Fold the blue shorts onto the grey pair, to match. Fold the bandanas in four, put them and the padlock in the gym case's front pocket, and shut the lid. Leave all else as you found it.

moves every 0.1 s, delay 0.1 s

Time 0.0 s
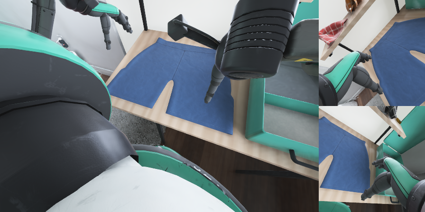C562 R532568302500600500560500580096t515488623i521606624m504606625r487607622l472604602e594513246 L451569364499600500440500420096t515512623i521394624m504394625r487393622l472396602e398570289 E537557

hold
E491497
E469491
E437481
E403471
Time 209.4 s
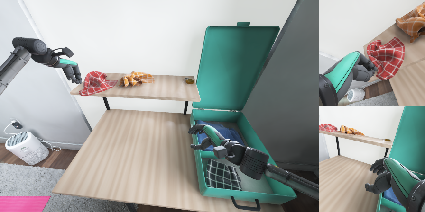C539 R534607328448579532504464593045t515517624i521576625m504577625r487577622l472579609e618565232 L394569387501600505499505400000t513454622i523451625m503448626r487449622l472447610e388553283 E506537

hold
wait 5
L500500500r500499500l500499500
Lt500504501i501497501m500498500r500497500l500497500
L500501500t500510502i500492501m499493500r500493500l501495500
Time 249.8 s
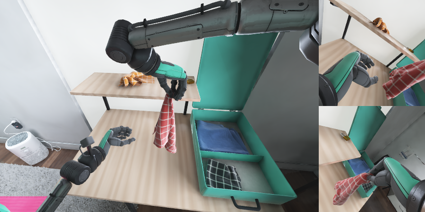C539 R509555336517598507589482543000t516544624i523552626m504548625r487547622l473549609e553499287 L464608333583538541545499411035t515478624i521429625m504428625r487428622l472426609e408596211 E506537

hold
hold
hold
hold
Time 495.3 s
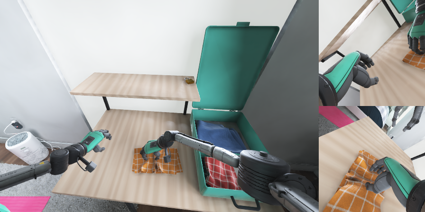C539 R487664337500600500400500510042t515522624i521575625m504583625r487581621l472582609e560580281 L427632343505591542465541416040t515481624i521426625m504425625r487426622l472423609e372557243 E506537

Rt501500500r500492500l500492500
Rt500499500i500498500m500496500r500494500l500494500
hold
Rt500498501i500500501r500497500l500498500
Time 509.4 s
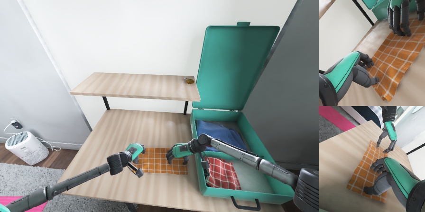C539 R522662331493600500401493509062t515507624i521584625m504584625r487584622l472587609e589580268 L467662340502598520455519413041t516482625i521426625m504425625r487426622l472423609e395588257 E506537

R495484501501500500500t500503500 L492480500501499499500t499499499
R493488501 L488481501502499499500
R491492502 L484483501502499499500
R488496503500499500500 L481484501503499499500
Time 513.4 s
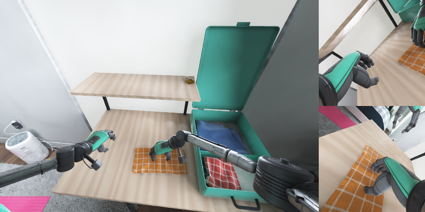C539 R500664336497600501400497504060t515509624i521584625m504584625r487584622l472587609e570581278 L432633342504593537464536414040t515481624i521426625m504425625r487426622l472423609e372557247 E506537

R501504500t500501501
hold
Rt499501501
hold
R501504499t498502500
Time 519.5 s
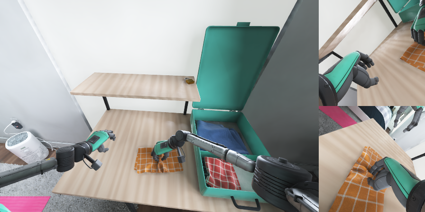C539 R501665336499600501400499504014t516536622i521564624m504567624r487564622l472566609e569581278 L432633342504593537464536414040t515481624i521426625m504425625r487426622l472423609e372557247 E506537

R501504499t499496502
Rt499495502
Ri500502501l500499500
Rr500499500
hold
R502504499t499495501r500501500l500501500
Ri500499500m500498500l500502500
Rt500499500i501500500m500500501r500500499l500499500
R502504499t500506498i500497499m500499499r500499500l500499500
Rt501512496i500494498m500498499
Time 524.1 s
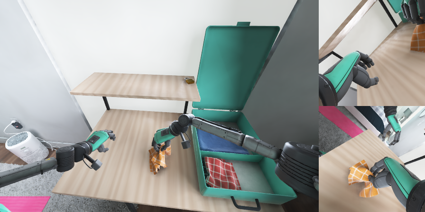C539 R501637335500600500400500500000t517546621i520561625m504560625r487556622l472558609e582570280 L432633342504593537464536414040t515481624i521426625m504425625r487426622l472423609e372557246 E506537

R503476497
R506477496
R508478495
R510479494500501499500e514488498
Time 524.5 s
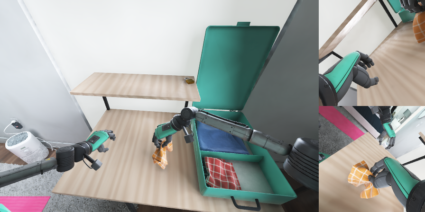C539 R503627334500600500400500500000t517546621i520561625m504560625r487556622l472558609e586566280 L432633342504593537464536414040t515481624i521426625m504425625r487426622l472423609e372557247 E506537

R511479494500502500500e515487497
R512479494499502500500
R512479494499502500500
R511479494
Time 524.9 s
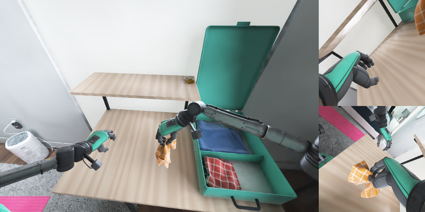C539 R507618331501600500400501502000t517546621i520561625m504560625r487556622l472558609e592561279 L432633342504593537464536414040t515481624i521426625m504425625r487426622l472423609e372557247 E506537

R511479494500502500500
R511479494
R512479493500502500500
R511479493
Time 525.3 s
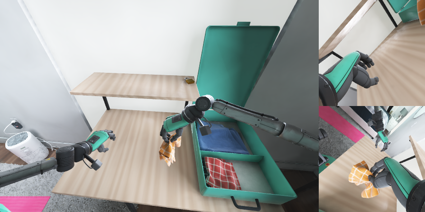C539 R512609329501600500400501505000t517546621i520561625m504560625r487556622l472558609e598558276 L432633342504593537464536414040t515481624i521426625m504425625r487426622l472423609e372557247 E506537

R511480494499502500500
R509483495
R508486496
R505491497500500500500
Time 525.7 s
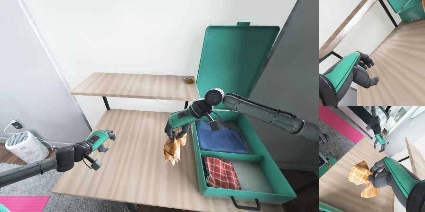C539 R516601326501600499400501507000t517546621i520561625m504560625r487556622l472558609e602555273 L432633342504593537464536414040t515481624i521426625m504425625r487426622l472423609e372557247 E506537

R503495499
R501497500
hold
hold
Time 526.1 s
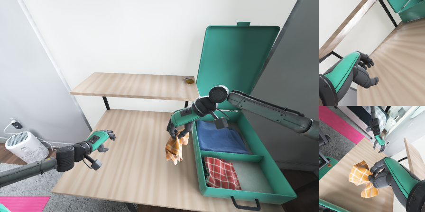C539 R518598325500600500400500508000t517546621i520561625m504560625r487556622l472558609e604554272 L432633342504593537464536414040t515481624i521426625m504425625r487426622l472423609e372557247 E506537

hold
hold
hold
hold
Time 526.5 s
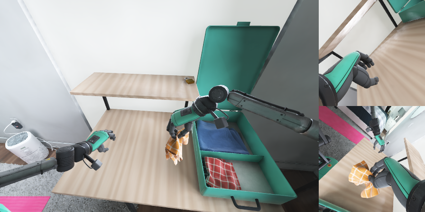C539 R518598325501600499400501507000t517546621i520561625m504560625r487556622l472558609e603554272 L432633342504593537464536414040t515481624i521426625m504425625r487426622l472423609e372557247 E506537

hold
hold
hold
hold
R502500499
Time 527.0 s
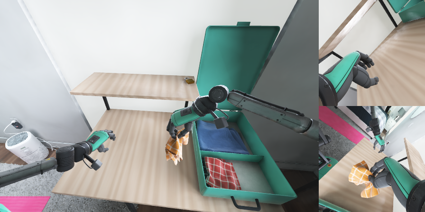C539 R518598325501600499400501507000t517546621i520561625m504560625r487556622l472558609e603554272 L432633342504593537464536414040t515481624i521426625m504425625r487426622l472423609e372557247 E506537

R504499499500501500500
R508497498
R513495496500501500500
R520493494500501500500
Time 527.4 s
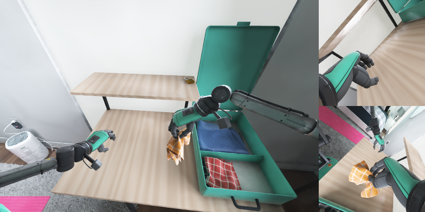C539 R520597325501600500400501508000t517546621i520561625m504560625r487556622l472558609e605553271 L432633342504593537464536414040t515481624i521426625m504425625r487426622l472423609e372557246 E506537

R525492494500502500500e516491483
R528492493
R530492493500501500500
R530494493500501500500
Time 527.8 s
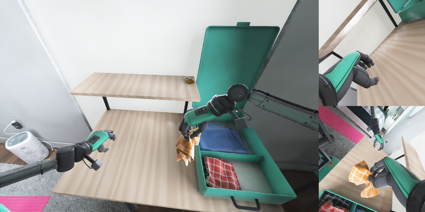C539 R530594322500600500401500510000t517546621i520561625m504560625r487556622l472558609e611551264 L432633342504593537464536414040t515481624i521426625m504425625r487426622l472423609e372557247 E506537

R531496494
R531498495
R531499495
R531500495
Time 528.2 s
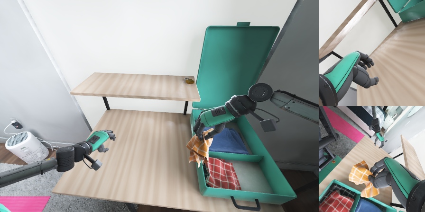C539 R543593319500600500401500511000t517546621i520561625m504560625r487556622l472558609e617549255 L432633342504593537464536414040t515481624i521426625m504425625r487426622l472423609e372557247 E506537

R532501495
R532500495
R531500495
R531500496
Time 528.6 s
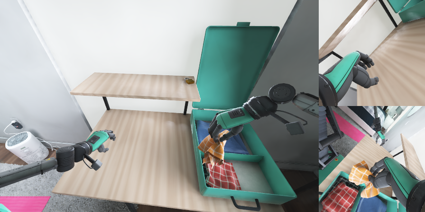C539 R556593317500600500401500511000t517546621i520561625m504560625r487556622l472558609e620546246 L432633342504593537464536414040t515481624i521426625m504425625r487426622l472423609e372557247 E506537

R531500496t502519491
R532500495
R532501495i500484494
R532501495m500493497r500499500
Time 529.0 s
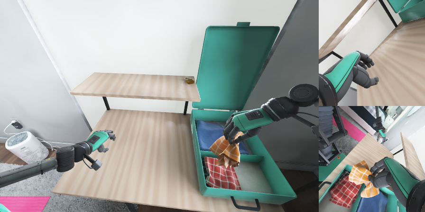C539 R570593315500600500401500511000t517546621i520561625m504561625r487556622l472558609e623544239 L432633342504593537464536414040t515481624i521426625m504425625r487426622l472423609e372557246 E506537

R531500495
R531500495l500499500
R531501495
R530503495
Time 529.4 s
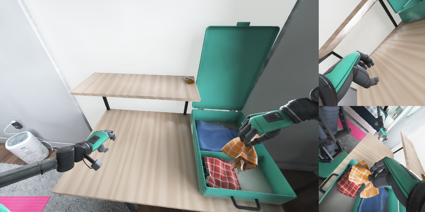C539 R583593313500600500401500511000t517546621i521561625m504561625r487556622l472558609e624542234 L432633342504593537464536414040t515481624i521426625m504425625r487426622l472423609e372557247 E506537

R529505496
R528510496500500499500
R527514496500500498500
R525517497499500498500
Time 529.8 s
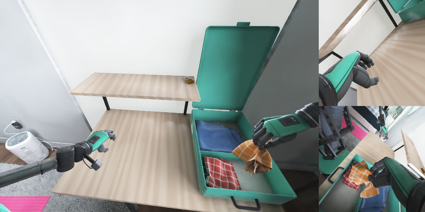C539 R595596310501600500401501511000t517546621i521561625m504561625r487555622l472557609e624541230 L432633342504593537464536414040t515481624i521426625m504425625r487426622l472423609e372557247 E506537

R524519497499500498500
R524520497500500498500
R524520497500500497500
R524520497
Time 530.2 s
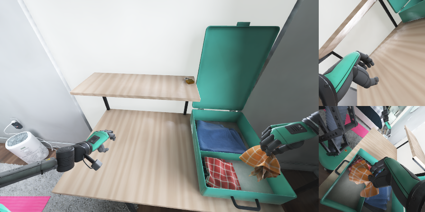C539 R605604309503600500401503511000t517546621i521561625m504561625r487555622l472557609e624542230 L432633342504593537464536414040t515481624i521426625m504425625r487426622l472423609e372557246 E506537

R523521497500500498500
R522522497500500497500
R521523497500500497500
R520522498500500497500e499502505
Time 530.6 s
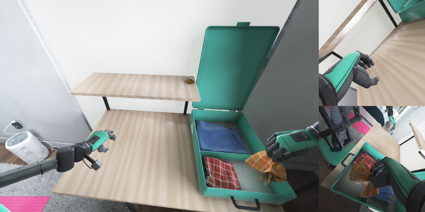C539 R615613308507600499401507511000t517546621i521561625m504561625r487555622l472557609e624543231 L432633342504593537464536414040t515481624i521426625m504425625r487426622l472423609e372557247 E506537

R518521498500500497500
R515517499
R512514498500501498500
R507508499
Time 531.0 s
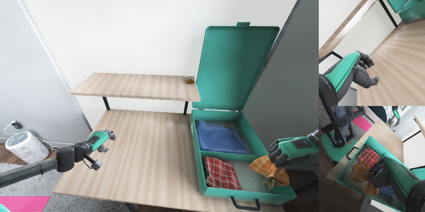C539 R622622307510600499401510511000t517546621i521561625m504561625r487555622l472557609e624545233 L432633342504593537464536414040t515481624i521426625m504425625r487426622l472423609e372557247 E506537

R503504500500500499500
R501501500
hold
hold
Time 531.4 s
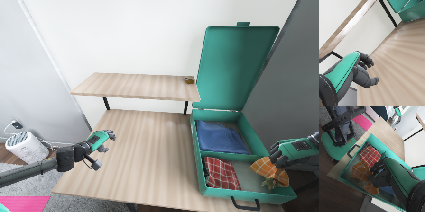C539 R624623307511599499401511512000t517546621i521561625m504561625r487555622l472557609e623546234 L432633342504593537464536414040t515481624i521426625m504425625r487426622l472423609e372557247 E506537

hold
hold
hold
hold
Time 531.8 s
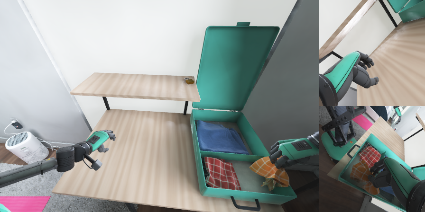C539 R623623307511599499401511512000t517546621i521561625m504561625r487555622l472557609e623546234 L432633342504593537464536414040t515481624i521426625m504425625r487426622l472423609e372557247 E506537

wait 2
R500500500
R500502500
R499505500
R498507500500500499500
R496509501500499498500
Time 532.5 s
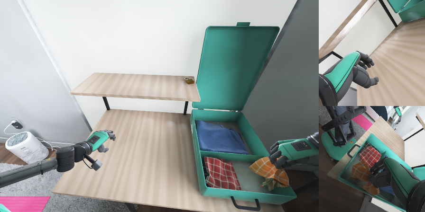C539 R623624307511599499401511512000t517546621i521561625m504561625r487555622l472557609e623546234 L432633342504593537464536414040t515481624i521426625m504425625r487426622l472423609e372557247 E506537

R494511501500499497500
R491512502499500496500
R488510502499500496500
R486508502500500496500
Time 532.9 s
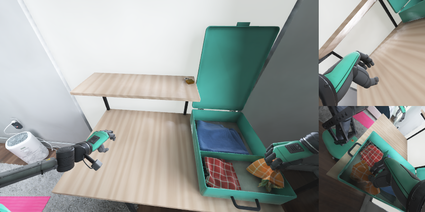C539 R621629307515599498402515511000t517546621i521561625m504561625r487555622l472557609e623547235 L432633342504593537464536414040t515481624i521426625m504425625r487426622l472423609e372557247 E506537

R485507501500500496500
R484507501500500496500
R483507502500500496500
R484508501500500496500
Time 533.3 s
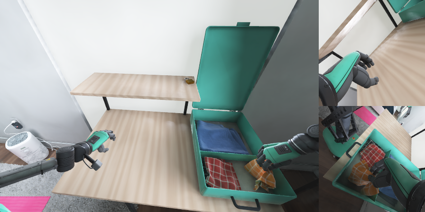C539 R615632308521598498403521511000t517546621i521561625m504560625r487555622l472557609e623548235 L432633342504593537464536414040t515481624i521426625m504425625r487426622l472423609e372557247 E506537

R484508501500500496500
R485508501499500496500
R484507502499500496500
R484508502500500495500
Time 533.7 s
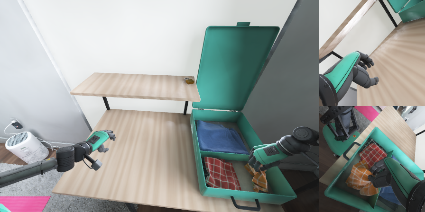C539 R609636309527596497404527511000t517546621i521561625m504560625r487555622l472557609e622549236 L432633342504593537464536414040t515481624i521426625m504425625r487426622l472423609e372557247 E506537

R485508501500500495500
R485509501500500495500
R485509501500500496500
R484509501500500496500
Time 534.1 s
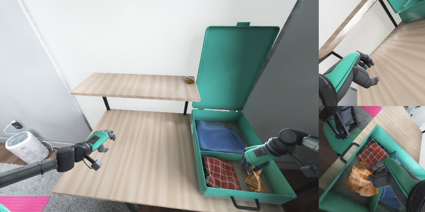C539 R603639310534594496406534511000t517546621i521561625m504560625r487555622l472557609e622551238 L432633342504593537464536414040t515481624i521426625m504425625r487426622l472423609e372557247 E506537

R485509501499500495500
R484509502499500495500e497502510
R485508502500500495500e497502510
R486508502500500496500
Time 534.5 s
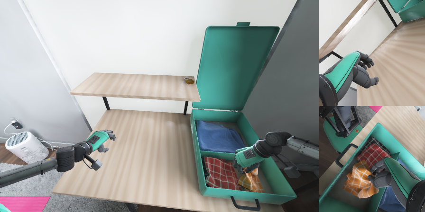C539 R597643310540592495409540510000t517546621i521561625m504560625r487555622l472557609e620553242 L432633342504593537464536414040t515481624i521426625m504425625r487426622l472423609e372557247 E506537

R486508501500500496500
R488506500500500497500
R491505500500500497500
R495503500
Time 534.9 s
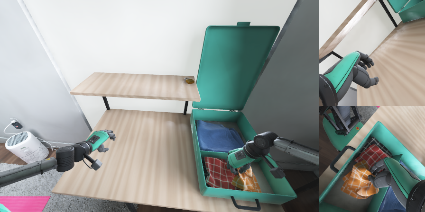C539 R592646311545589495411545510000t517546621i521561625m504560625r487555622l472557609e619555245 L432633342504593537464536414040t515481624i521426625m504425625r487426622l472423609e372557247 E506537

R497501500
R499500500
hold
hold
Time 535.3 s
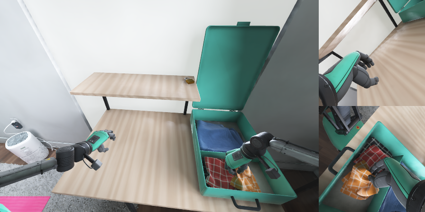C539 R590647311546588495412547510000t517546621i521561625m504560625r487555622l472557609e618556246 L432633342504593537464536414040t515481624i521426625m504425625r487426622l472423609e372557247 E506537

hold
R500500500499499500500
hold
R499500500499498499500
R499500500498497499500
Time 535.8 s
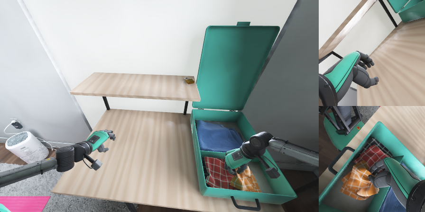C539 R590647311546588495412547509000t517546621i521561625m504560625r487555622l472557609e618556247 L432633342504593537464536414040t515481624i521426625m504425625r487426622l472423609e372557247 E506537

R498500500497495500500
R498501500496493500500
R497501500495492499500
R497501500495492499500
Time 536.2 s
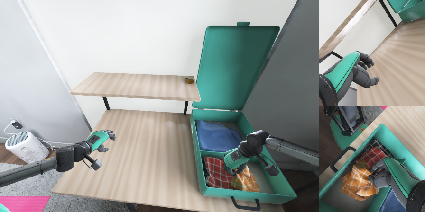C539 R589648311547588494412547499000t517546621i521561625m504560625r487555622l472557609e617557249 L432633342504593537464536414040t515481624i521426625m504425625r487426622l472423609e372557247 E506537

R497501500495492499500
R497502499495492499500
R497502499495492500500
R497501499495492500500
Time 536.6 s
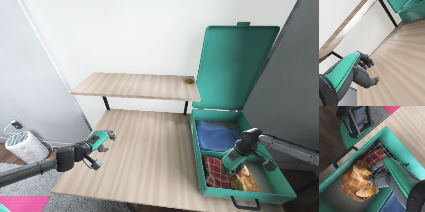C539 R588648311549587494413548486000t517546621i521561625m504560625r487555622l472557609e615559253 L432633342504593537464536414040t515481624i521426625m504425625r487426622l472423609e372557247 E506537

R497501500495492499500
R497501500495492499500
R497502500496492499500
R497502499496492499500
